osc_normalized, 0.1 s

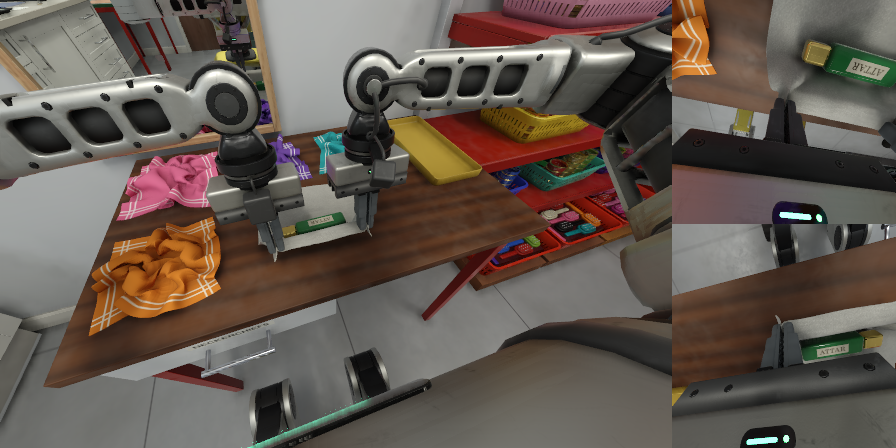R 343 -147 801, -19 0 -98, -2 100 0, 3. L 341 10 801, -19 -1 -98, 2 -100 0, 3. Base. Head -17 50. Camera 113 -23 1099, 61 -19 -77, -30 -96 0

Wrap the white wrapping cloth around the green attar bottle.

[0.052, 0.004, 0.014, -0.005, 0.064, 0.000, 0.91, 0.052, 0.001, 0.014, 0.002, 0.069, 0.000, 0.91, 0.000, 0.000, 0.000, 0.000, 0.000]
